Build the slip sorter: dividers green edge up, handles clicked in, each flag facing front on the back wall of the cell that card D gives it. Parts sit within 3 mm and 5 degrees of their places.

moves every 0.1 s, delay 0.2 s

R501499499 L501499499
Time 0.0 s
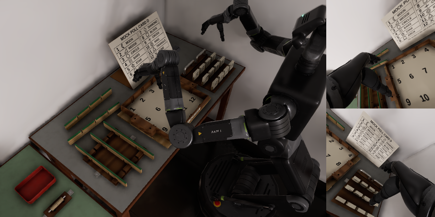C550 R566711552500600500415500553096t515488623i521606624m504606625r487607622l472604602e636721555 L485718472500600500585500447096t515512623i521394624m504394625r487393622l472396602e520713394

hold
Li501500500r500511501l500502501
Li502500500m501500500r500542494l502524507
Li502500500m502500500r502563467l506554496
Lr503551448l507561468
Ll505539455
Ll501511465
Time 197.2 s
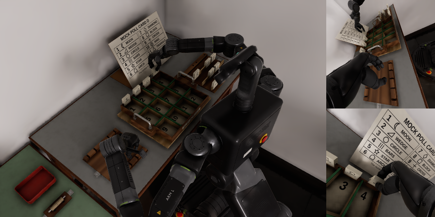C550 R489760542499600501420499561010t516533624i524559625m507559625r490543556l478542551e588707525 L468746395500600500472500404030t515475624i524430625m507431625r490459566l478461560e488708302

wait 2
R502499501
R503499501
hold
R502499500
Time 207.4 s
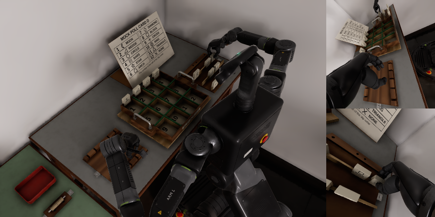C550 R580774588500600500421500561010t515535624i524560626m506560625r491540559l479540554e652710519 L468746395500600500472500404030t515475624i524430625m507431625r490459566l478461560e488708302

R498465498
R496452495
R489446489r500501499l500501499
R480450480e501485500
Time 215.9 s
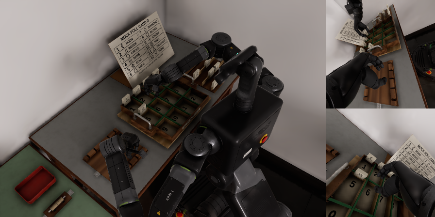C550 R495749486499600501420498560028t515525625i524568626m506568625r490540566l479539559e575699520 L468746395500600500472500404030t515475624i524430625m507431625r490459566l478461560e488708302

R550501529e556500518
R551501529e559498514
R551500529
R551499529
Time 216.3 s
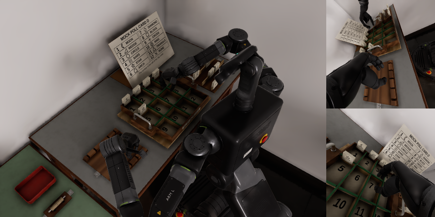C550 R514749497499600501420498560028t515525625i524568626m506568625r490540566l479539559e597700527 L468746395500600500472500404030t515475624i524430625m507431625r490459566l478461560e488708302

R551499529499501499500
R550500529
R551500529
R551500529
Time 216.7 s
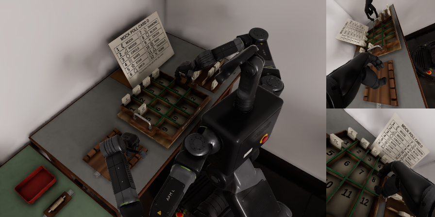C550 R534749509499600500420499560028t515525625i524568626m506568625r490540566l479539559e623701528 L468746395500600500472500404030t515475624i524430625m507431625r490459566l478461560e488708302

R551500529
R551500528
R551500527
R552500525
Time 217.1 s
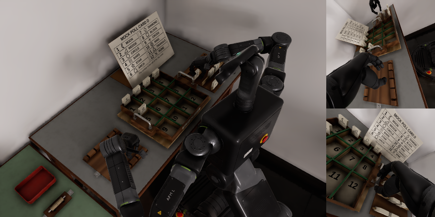C550 R555749520499600501420499560028t515525625i524568626m506568625r490540566l479539559e650703520 L468746395500600500472500404030t515475624i524430625m507431625r490459566l478461560e488708302

R550506522
R544515517
R533526512
R518533507
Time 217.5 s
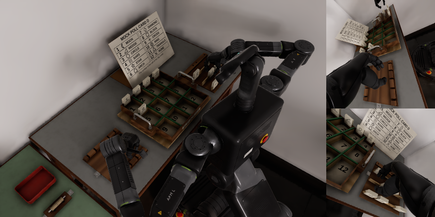C550 R572751527499600501420499560028t515525625i524568626m506568625r490540566l479539559e670704505 L469746395500600500472500404030t515475624i524430625m507431625r490459566l478461560e488708302

R508533504
R502527502
R500516501
R499507500
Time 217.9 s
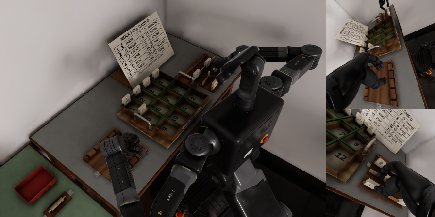C550 R577764529500600500420500560028t515525625i524568626m506568625r490540566l479539559e674705502 L468746395500600500472500404030t515475624i524430625m507431625r490459566l478461560e488708302

hold
hold
hold
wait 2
R498500502
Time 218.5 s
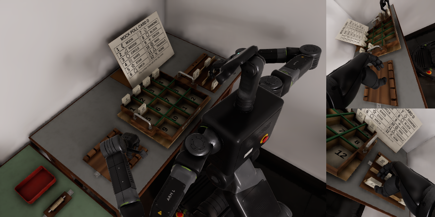C550 R577765529500600500420499560028t515525625i524568626m506568625r490540566l479539559e673705502 L468746395500600500472500404030t515475624i524430625m507431625r490459566l478461560e488708302

hold
hold
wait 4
R499510500t500503500i500498500
R498518500499500499500t500507498i500496499m500498499r500500499l500500499
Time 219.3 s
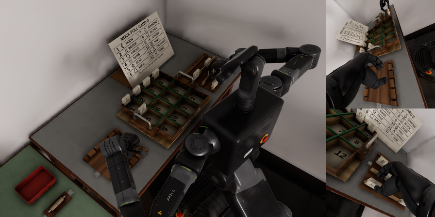C550 R576765529499600500420499560028t515525625i524568626m506568625r490540566l479539559e673705502 L468746395500600500472500404030t515475624i524430625m507431625r490459566l478461560e488708302

R499521500t500502500i500497500m500498500r500500501l500500501
R499517501t500503500i500498500m500499500r499500500l500500501
R500510501t500505499i499498500m500498500r500500499l500500499
Rt500501500i500499500m500499500r499500500l500500499
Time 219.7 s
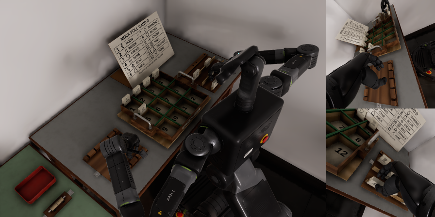C550 R576773529500600500420501560022t515529624i524565625m506567625r490540566l479539560e672706504 L468746395500600500472500404030t515475624i524430625m507431625r490459566l478461560e488708302

Rt500497500i500501500r500500501
Rt500500501i500498500m500498501r500500501l500500501
Rt500503500i500495500m500496500
Rm500495500
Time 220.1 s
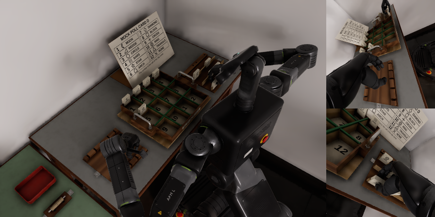C550 R576773529500600500420500560020t515530624i524564625m506566625r490540566l478539559e671706504 L468746395500600500472500404030t515475624i524430625m507431625r490459566l478461560e488708302

Rt500505500i500495500m500495500
Rt500499500i500499500m500495500
Rt500499500m500495500
Rt500505499i500497499m500499499
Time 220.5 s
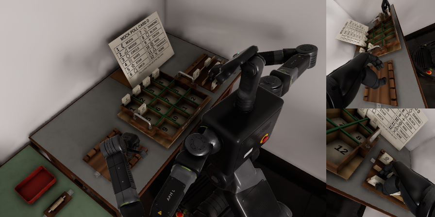C550 R576773529500600500420500560012t515533625i524560626m506561626r490540566l478539560e671706504 L468746395500600500472500404030t515475624i524430625m507431625r490459566l478461560e488708302

Rt501511497i499495498m500498498r500500498l501500498
Rt501514496i499494498m500497498r500500497
Ri499494498l501501497
Ri499493498m500495498r500500497l501500497
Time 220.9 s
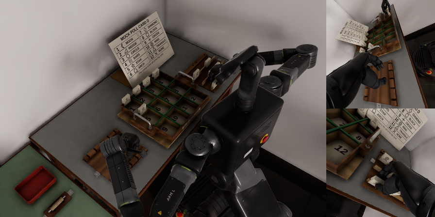C550 R576773529500600500420500560011t515533624i524559625m506560625r490540565l479539559e671706504 L468746395500600500472500404030t515475624i524430625m507431625r490459566l478461560e488708302

Rr500500497
Rr500500497l500500498
hold
R499494501m499495498r500500497l500500498
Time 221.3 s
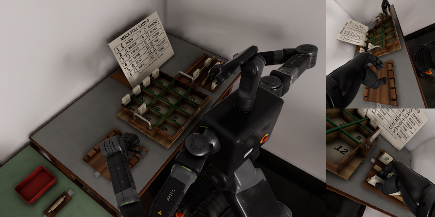C550 R576773529500600500420500560010t515534624i524559625m507560625r490540561l479540555e671706504 L468746395500600500472500404030t515475624i524430625m507431625r490459566l478461560e488708302

R499482501
R497466500r500501497l500501498
R494452498
R485446494
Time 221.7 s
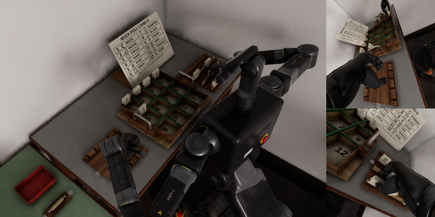C550 R576767529500600500420500561010t515534624i524559625m506560625r490540558l479540553e672705503 L468746395500600500472500404030t515475624i524430625m507431625r490459566l478461560e488708302

R473450490r500501499l500501499
R460462485
R450477481500500500500e453491539
R445488478r499501499l500501499e443489539
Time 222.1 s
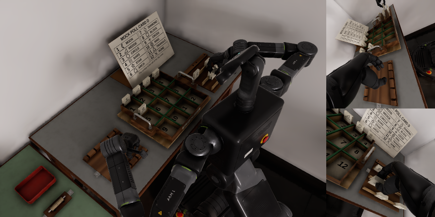C550 R564747524500600500420500560010t515534624i524559625m506560625r490541557l478541552e665704510 L468746395500600500472500404030t515475624i524430625m507431625r490459566l478461560e488708302

R444495478e438487535
R443499477
R443499478500500501500
R443500477
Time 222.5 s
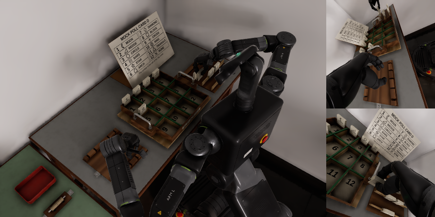C550 R542745514500600500420500560010t515534624i524559625m506560625r490542556l478542551e640700524 L468746395500600500472500404030t515475624i524430625m507431625r490459566l478461560e488708302

R443500477
R443499477501500501500e430496505
R444500477e433494499
R445500478e436496494
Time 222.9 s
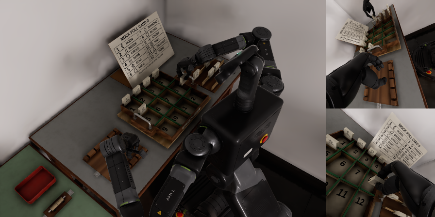C550 R519745505500600500420500561010t515534624i524559625m506560625r490542556l478542551e612699529 L468746395500600500472500404030t515475624i524430625m507431625r490459566l478461560e488708302

R444500477e437498489
R446504478e442501486
R449510479e447504483
R458520483
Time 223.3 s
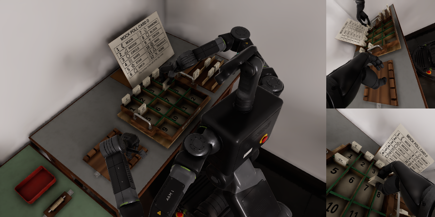C550 R500745497500600501420499560010t515534624i524559625m506560625r490542556l478542551e587698525 L468746395500600500472500404030t515475624i524430625m507431625r490459566l478461560e488708302

R470529488
R483531494
R493527498
R499516500
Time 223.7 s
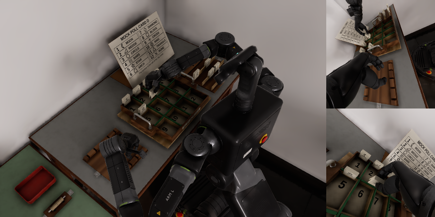C550 R486757491500600501420499561010t515534624i524559625m506560625r490542556l478542551e573703519 L468746395500600500472500404030t515475624i524430625m507431625r490459566l478461560e488708302

R501507500
hold
R501500501500500501500
R501499501
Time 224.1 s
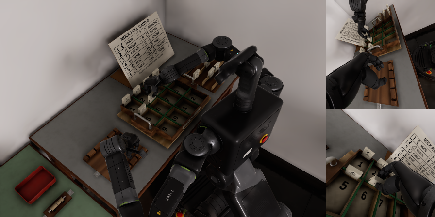C550 R485760491499600501420499561010t515534624i524559625m506560625r490542556l478542551e573706519 L468746395500600500472500404030t515475624i524430625m507431625r490459566l478461560e488708302

hold
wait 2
R502499500
R503499500
hold
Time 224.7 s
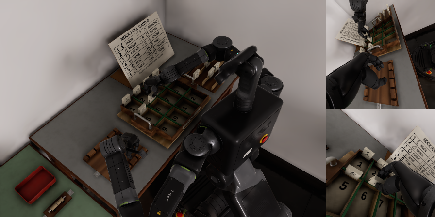C550 R486760491498600501420498561010t515534624i524559625m506560625r490542556l478542551e573706519 L468746395500600500472500404030t515475624i524430625m507431625r490459566l478461560e488708302

hold
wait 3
Rt503511497r500501500
hold
hold
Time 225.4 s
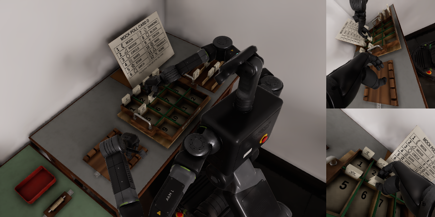C550 R486760491498600501420498561010t515534624i524559625m506560625r490542556l478542551e574706519 L468746395500600500472500404030t515475624i524430625m507431625r490459566l478461560e488708302

R501499500500499500500
hold
R501500500500499499500
R501502500
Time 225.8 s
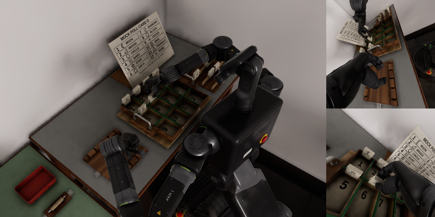C550 R486760490499600501420499560010t516534624i524559626m506559625r490543556l478542551e574706519 L468746395500600500472500404030t515475624i524430625m507431625r490459566l478461560e488708302

R501504500500499500500
R501505500
R501505501t501512497
R500505501e498499499
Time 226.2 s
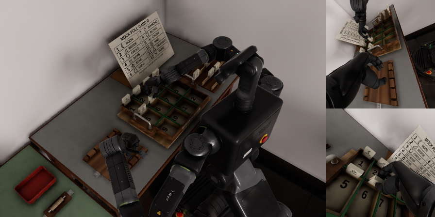C550 R486762490499600501419499559010t516534624i524559626m506559625r490543556l478542551e574707519 L468746395500600500472500404030t515475624i524430625m507431625r490459566l478461560e488708302

R500505501
R500504500
R501505500
R501505500
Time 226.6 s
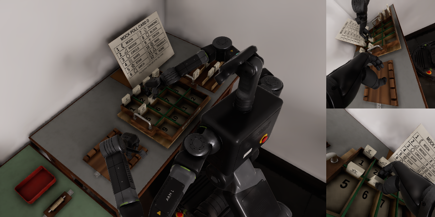C550 R486764490499600501419499559010t516534625i524559626m506559625r490543556l478542551e573707519 L468746395500600500472500404030t515475624i524430625m507431625r490459566l478461560e488708302

R501505501
R501504501
R501504501
hold
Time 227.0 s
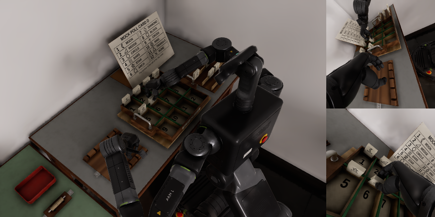C550 R486766490499600501419499559010t516534625i524559626m506559625r490543556l478542551e573709519 L468746395500600500472500404030t515475624i524430625m507431625r490459566l478461560e488708302

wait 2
Rt500506498i499496499m500498499
Rt499500500i500499500m500499500
Rt500499500i500501500m500501500
Rt500499500i500502500m500502500
Rt500498500i500503500m500503500
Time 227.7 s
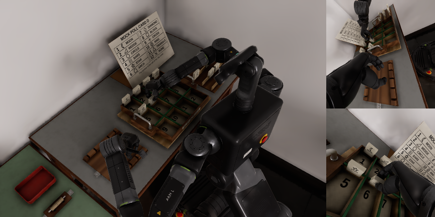C550 R486767491499600501419499559013t515532625i524560626m506560626r490543556l478542551e573709519 L468746395500600500472500404030t515475624i524430625m507431625r490459566l478461560e488708302

Rt500497500i500503500m500503500
Rt500496500i500504500m500503500r500498503l501498503
Rr500497504l500499503
Rt500499500r500500505l500499503
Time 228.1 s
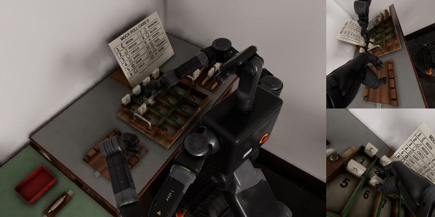C550 R486767491499600501419499559020t515529625i524564626m506564625r490542558l478541552e573709519 L468746395500600500472500404030t515475624i524430625m507431625r490459566l478461560e488708302

Rm500501500r500500503l501497504
R501493500t500497500i500503500m500504500r500500502l501498504
R501483500r500500502
R505470504r500500502
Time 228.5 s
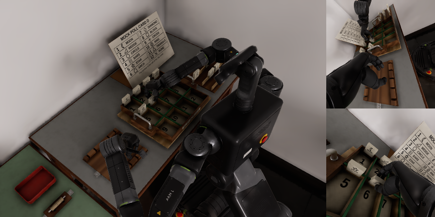C550 R486766490499600501419499559023t515528625i524566626m506566625r490541562l479539556e573709519 L468746395500600500472500404030t515475624i524430625m507431625r490459566l478461560e488708302

R514461510r500500502l500500502
R525461518r500500502e527477512
R537471525r500500502e539481515
R544484530
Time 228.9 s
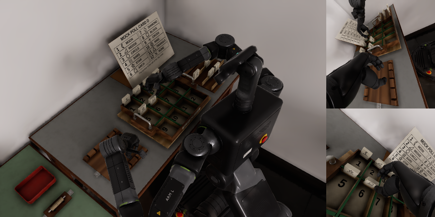C550 R491753494499600501419498559028t515525625i524568626m506568625r490541564l478539559e579702522 L468746395500600500472500404030t515475624i524430625m507431625r490459566l478461560e488708302

R547493532r500499501
R547497532500501499500r500499501
R547499532e555499507
R548500533
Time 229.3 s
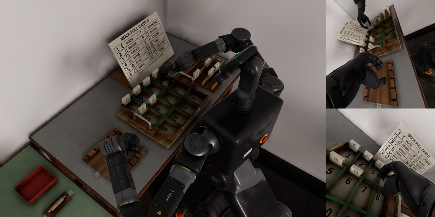C550 R511749508499600501420499560028t515525625i524568626m506568625r490540566l478539559e600700528 L468746395500600500472500404030t515475624i524430625m507431625r490459566l478461560e488708302

R548500534
R547500533
R547499533
R548500533
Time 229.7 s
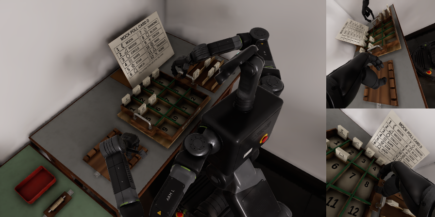C550 R527749519499600501420499560028t515525625i524568626m506568625r490540566l478539559e623701528 L468746395500600500472500404030t515475624i524430625m507431625r490459566l478461560e488708302

R548500533e554500483
R547500533
R547499533499501500500
R547502533
